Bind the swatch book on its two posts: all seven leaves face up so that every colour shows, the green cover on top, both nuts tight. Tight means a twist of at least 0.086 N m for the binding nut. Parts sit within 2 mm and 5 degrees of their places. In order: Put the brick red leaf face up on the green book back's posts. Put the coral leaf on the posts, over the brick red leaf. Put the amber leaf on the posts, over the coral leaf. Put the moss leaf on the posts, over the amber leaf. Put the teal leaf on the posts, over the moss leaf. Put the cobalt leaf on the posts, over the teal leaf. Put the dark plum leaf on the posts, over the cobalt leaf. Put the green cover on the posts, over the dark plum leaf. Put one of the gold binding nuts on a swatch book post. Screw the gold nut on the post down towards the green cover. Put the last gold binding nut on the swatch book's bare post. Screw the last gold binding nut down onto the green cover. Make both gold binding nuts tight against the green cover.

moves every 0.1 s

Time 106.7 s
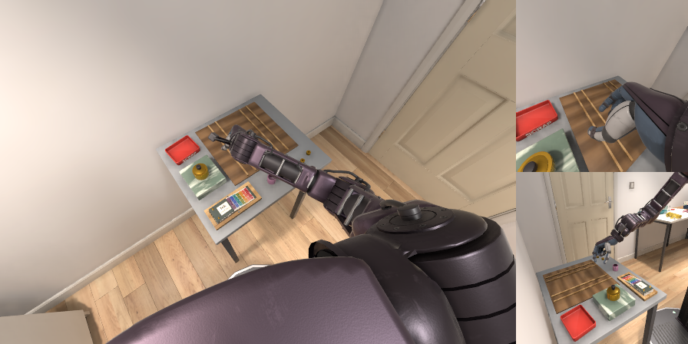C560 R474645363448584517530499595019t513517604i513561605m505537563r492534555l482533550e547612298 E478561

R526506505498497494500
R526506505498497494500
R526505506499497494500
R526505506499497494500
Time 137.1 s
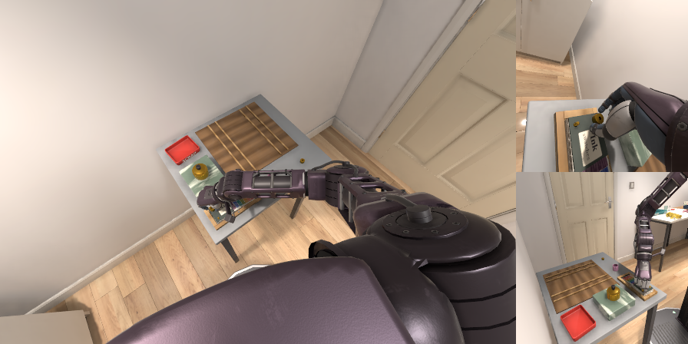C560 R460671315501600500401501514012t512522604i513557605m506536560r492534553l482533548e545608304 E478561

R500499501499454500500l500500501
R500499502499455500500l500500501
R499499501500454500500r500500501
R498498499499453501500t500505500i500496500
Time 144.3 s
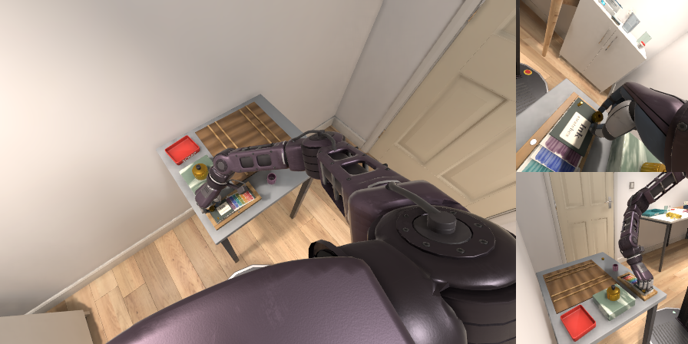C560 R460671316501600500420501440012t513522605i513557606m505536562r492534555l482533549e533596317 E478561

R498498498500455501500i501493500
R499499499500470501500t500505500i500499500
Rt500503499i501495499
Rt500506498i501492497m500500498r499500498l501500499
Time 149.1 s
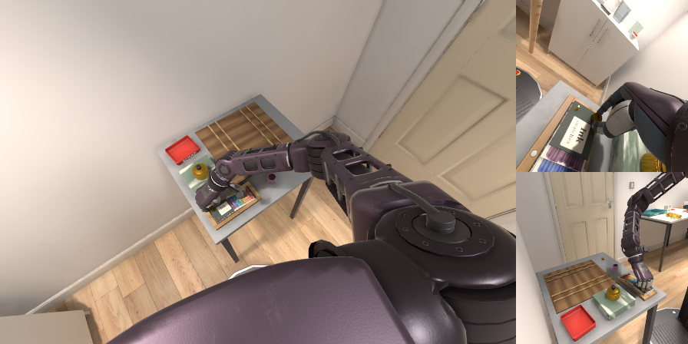C560 R460671316501600500409501459005t512527604i513552606m506537557r492534552l483533547e535596317 E478561

R500500498500544500500t503507498m500500497r500500498l500500498e529516484
R499500498500545501500
R499500498500546501500
R500500498501547501500
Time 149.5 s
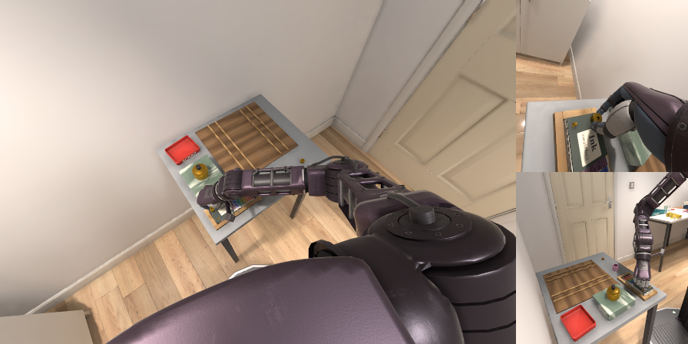C560 R459670316500600499403500523005t512526604i513551606m506537555r492533550l482533545e545606306 E478561

R500500499501547500500r499501499l500501500
R500500499501547500500
R500500499501547499500i501492498
R500500499501535499500t501503499i500496499
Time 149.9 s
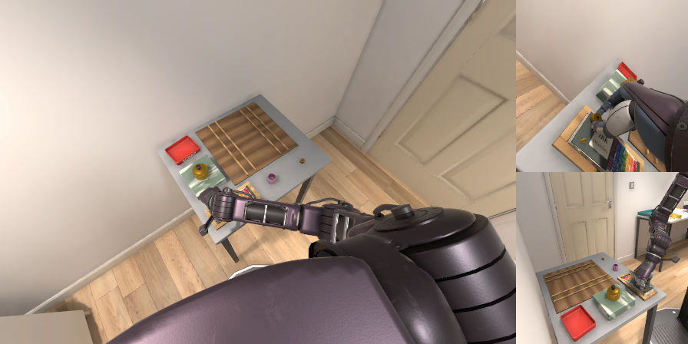C560 R460670316500600499438501578005t512526604i513551606m506537555r491534549l482534545e542620286 E478561

R500500499501518500500t499500500i500501500r501499500l500499500
R500501499t500497500i500502500
Rt500496500i500504500
R499500499500488499500t501494500i500507499m500500502r500500502l500500501
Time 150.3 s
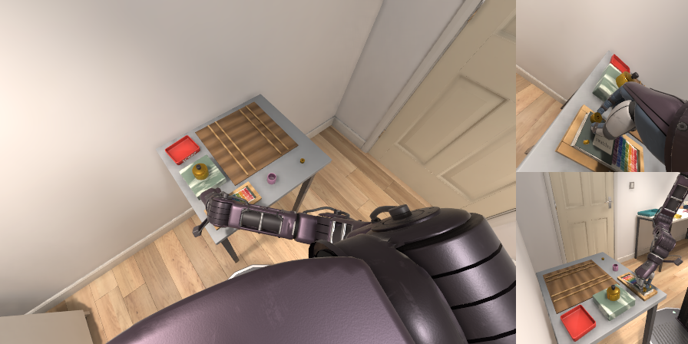C560 R460671316499600500445500584009t512524604i513553606m506537555r492533550l482533545e539622281 E478561

R499500499500469499500t501497500m500501503r499500503l501499502e517485531
R499500500500456500500i500503499m500500504l500501503
R500500501499453500500t500501500m499500505r500500502l500500503
R500500500499453500500i500499500r500500502
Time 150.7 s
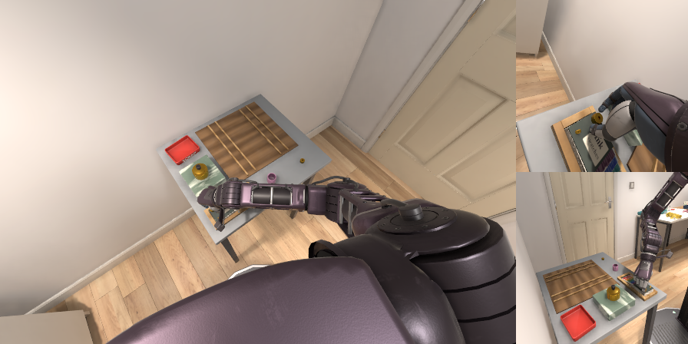C560 R460671315501600500406501534014t512521604i513558605m505537560r492533553l482533548e546613297 E478561

R499500500499453500500m500499503
R499499500499455500500m500500502r500500502l500500502
R501499502499458500500
R501499502500457500500
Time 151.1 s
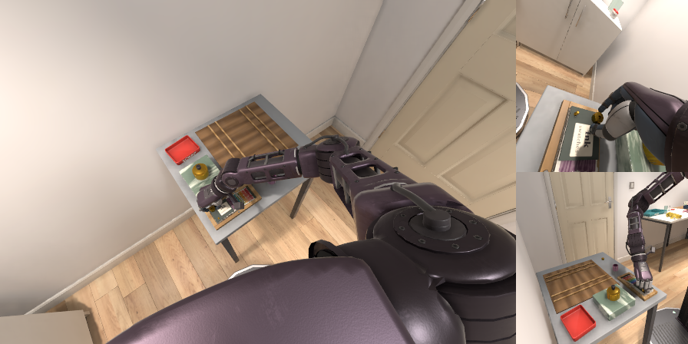C560 R460671316501600500404501470013t512521604i513558605m505537562r492533555l482533550e541598315 E478561

R499498501500456500500
R498498499499454501500t500505500i499496500
R498499498499453501500
R498499498499462500500i500495500
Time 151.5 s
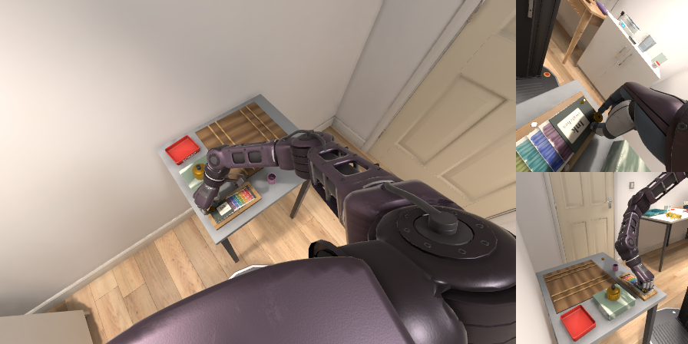C560 R460671316500600500443500418008t512525604i512555605m505537562r492533555l482533550e527596317 E478561

R499498499500480500500t500504500i500495500
Rt500499500i501495500
Rt500501500i500499500
R500500499500500500500t501505498i501494498m500500499r500501499l501500499
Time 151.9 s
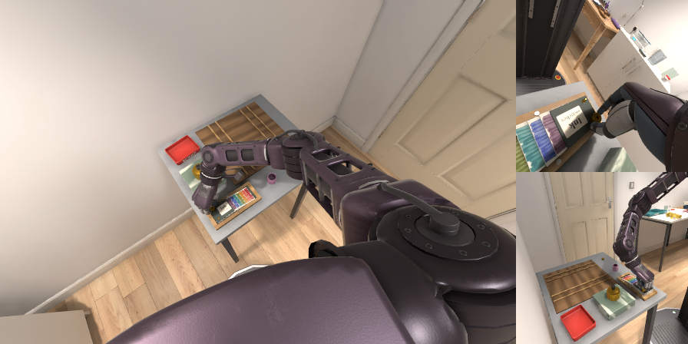C560 R460670316500600500452500412008t512525605i513553606m505537562r492533555l482533550e522596316 E478561

Rt501507498m500500497r500500498l501500498
Rt501508498i501493498r500500497
R500500499500509500500m500500497l500500498
R500500499501526499500m500500497r500500498l500500498
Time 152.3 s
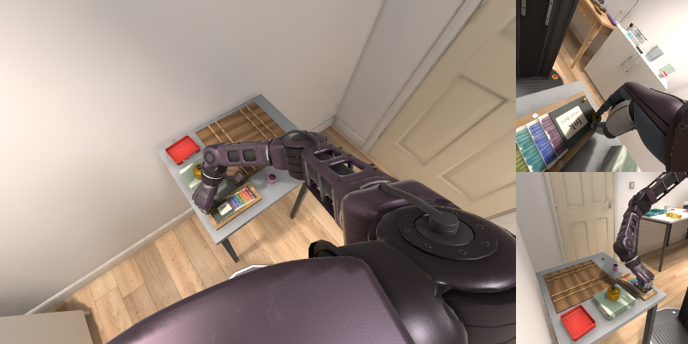C560 R460671316500600500448499415006t512526604i513552605m505537560r492533553l482533548e524596316 E478561

R501500499501540499500t501505499i501496499r500501498l500500498e535499503
R501500500501546500500m500500498l500501498
R501501499500546500500t502506499i501495499e533502498
R500501497500545501500t502506499i500493498m500500499e531517484
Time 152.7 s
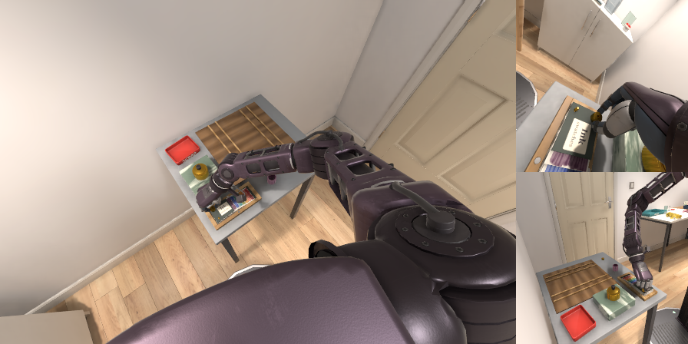C560 R460671316501600500405501469005t512527604i513552605m505537557r492534551l482534546e537596317 E478561

R499500497500545501500i501492498m500500499r500501499e529529471
R499500499500545501500t503507498m500500499l500501499
R499500500501546500500i501494498m500500499r500501499
R499500500501548500500m500500499
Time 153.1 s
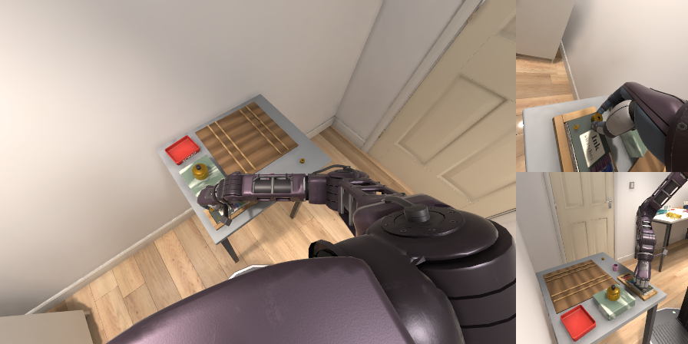C560 R460671316500600499406501534005t512526604i513552605m505537556r492535550l482535545e546609302 E478561

R500500500501548500500
R500500500501547500500
R500500500501540499500t501504499i500496499
R500499500501523499500t500501500i500499500
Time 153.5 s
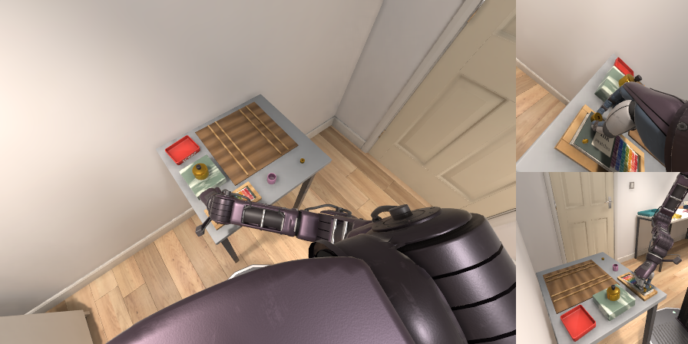C560 R460671316500600499443501582005t513526604i513552605m505537555r492535550l482535545e541621283 E478561

R500500500501508499500t500498500i500502500
R500500500501502500500t500496500i500504500
R499500499501494500500t500496500
R499500499500475500500m500500501
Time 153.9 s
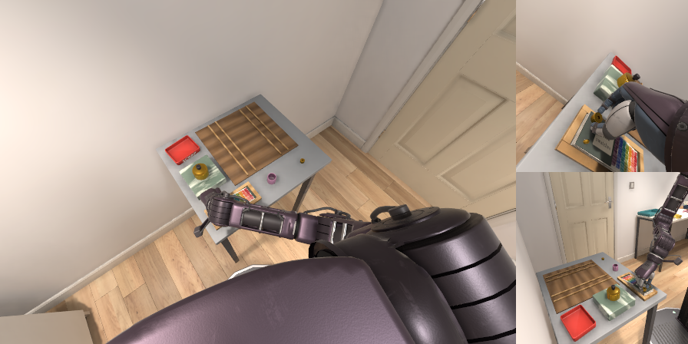C560 R460671316500600500443500582010t512523604i513555605m505537555r492535550l482535545e540622281 E478561

R499500500500459500500t500498500i500502500m500499503r500499502l500500501
R500500500500454500500r500498503e516471550
R500500500499453500500m500499503l501498503
R500500500499453500500m500499503r500499503
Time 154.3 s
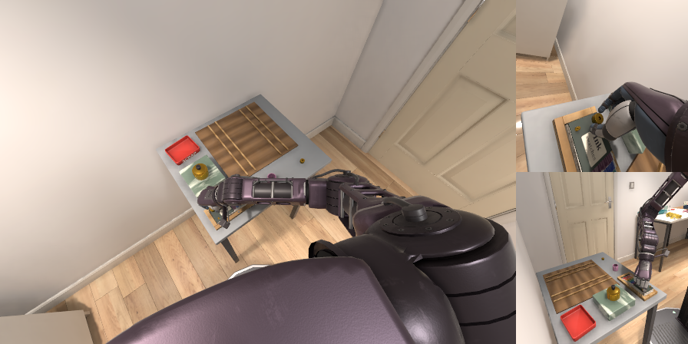C560 R460671315500600500403500523012t512522604i513557605m505536559r492533552l482534547e546611300 E478561

R499500501499454500500l500499503
R500499502500455500500m500500502e480466537
R500499502500456500500r500500501
R499499500500455500500m500501501r500500501l500500501
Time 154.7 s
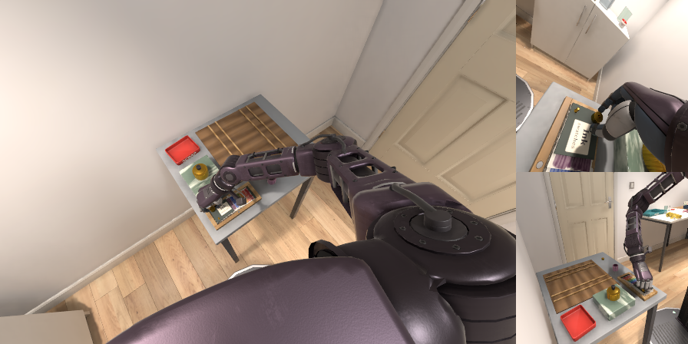C560 R460671316501600501409501458012t512521604i513557605m505536561r492533554l482533549e539598315 E478561

R499498499499453500500t500505500i500495500m500501502r500500501
R499498499499454500500
R498498499499459500500
R499499499500477500500t500504500i500499500
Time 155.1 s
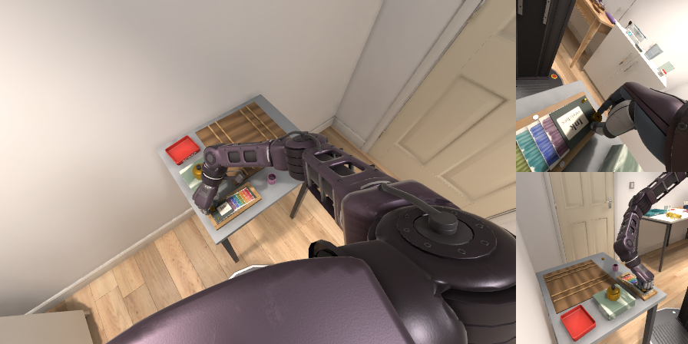C560 R460671316500600499450500413007t512525605i513554606m505536562r492533555l482533550e524596316 E478561

R500499499500492500500t500501499i500497499
R500500499t501504499i501494499m500500498r500501499l500500499
Rm500500497r500500498l500500498
hold
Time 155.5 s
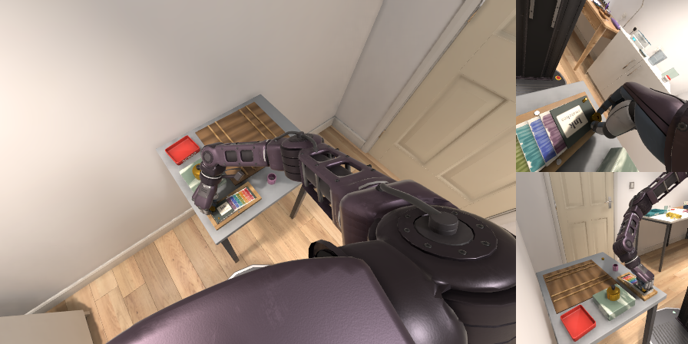C560 R460671316500600499452500412006t512526604i513553606m506537561r492534554l482533549e522596316 E478561

R500500499501506500500m500500497r500500498l501500498
R500500500501523500500i500496499
R501500500500538500500t500504499m500500498r500501498e535501503
R502501499500545500500
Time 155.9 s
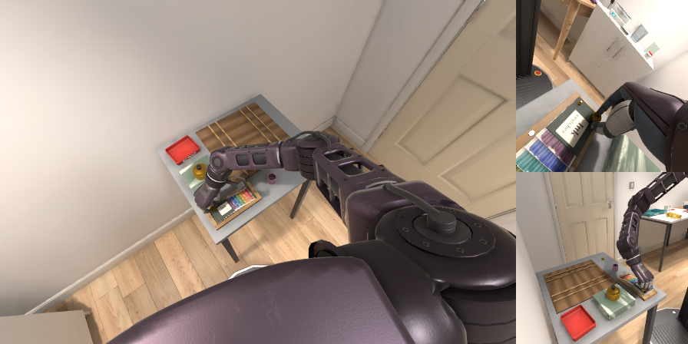C560 R460671316501600500428500430006t512526604i513552606m506537558r492534552l483533547e530597316 E478561

R501501498500546500500t501505499l500501499e534502498
R500500497500547500500t502505499i501494498m500500499e533516485
R499500498500547501500t502506499i501492498r499501499e529528471
R499500499501546501500m500500498r499501498l500500499
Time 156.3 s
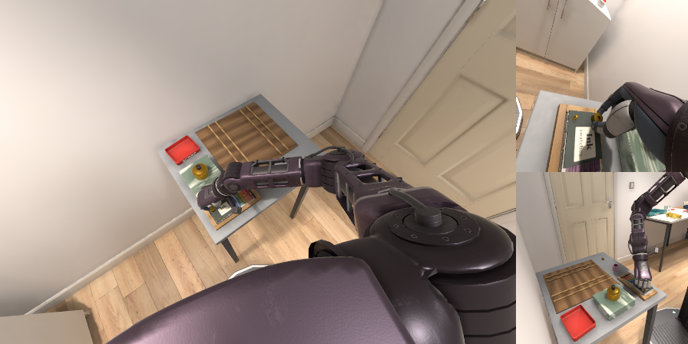C560 R460671316500600499400500500005t511526604i513552605m506537557r492535551l482534546e543603310 E478561

R499499499501546500500t503507498
R499500499501547500500l500500499
R500500500501548500500
R500500500501547500500
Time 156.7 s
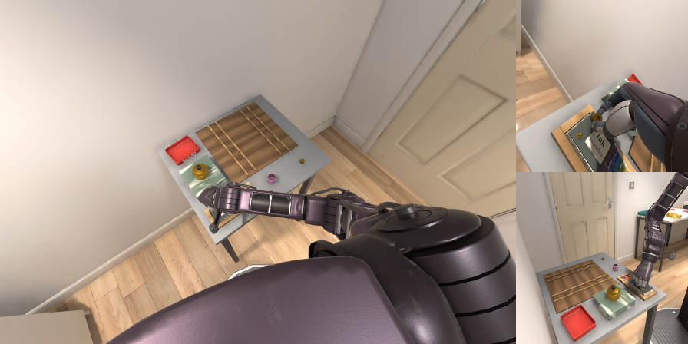C560 R460671316500600499417501556005t512527604i513552606m506537556r491535549l482534545e545617291 E478561

R500500499501541500500t501504499i501496499
R500500499501525500500t500501500i500499500
Rt500499500i500502500
R499500499500502499500t500496500i499504500
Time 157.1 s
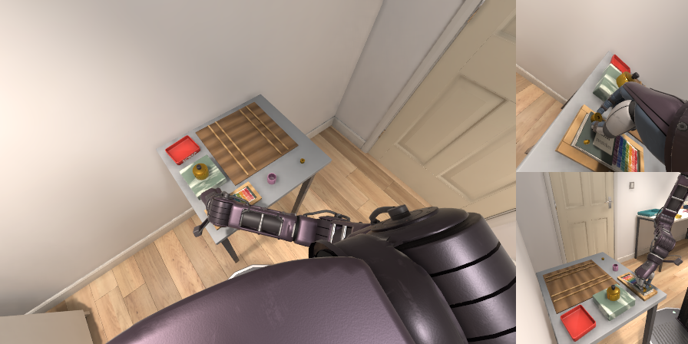C560 R460671316500600500445500584007t512526604i513553606m506537556r491535549l482534545e539622280 E478561

R499500500500495499500t500495500i500505500
R499500500500477500500t500496500
R499500499500460500500t500498500m500500502r500500502l500500501
R500500500500453500500m500500505r500500503
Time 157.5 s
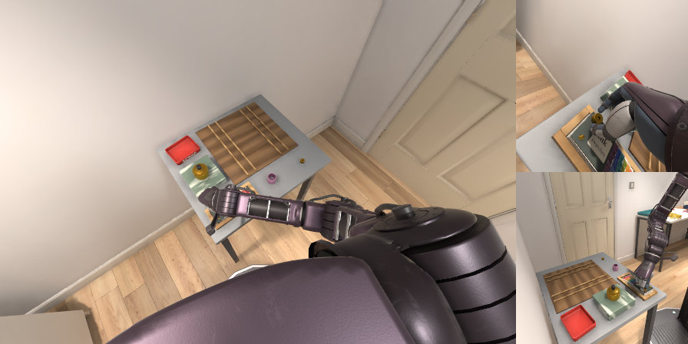C560 R460671316500600500422500563013t512522604i513558606m506537556r491535550l482534545e544619288 E478561

R500500500499454500500i500500499r500501503
R499500500499454500500m500500502r500500502l500500501
R499499500499454500500m500500502r500500502l500500501
R500499501499453500500l501498503
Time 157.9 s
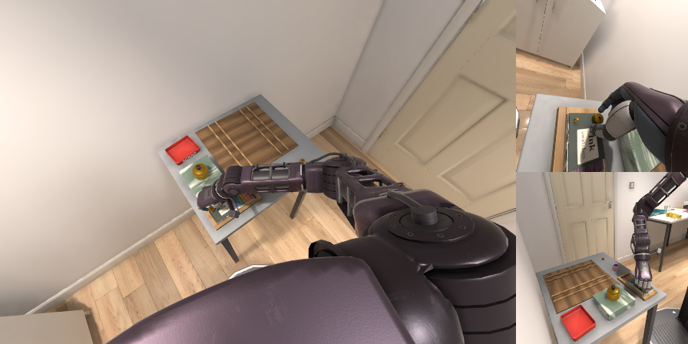C560 R460671315501600500400501499013t512521604i513557605m506536560r491535553l481534547e544605308 E478561

R501499502499454500500
R499499501499454501500m499500501r500500501
R498498499499454501500t501505500i500497500r500499502l500500502
R498498498500454501500
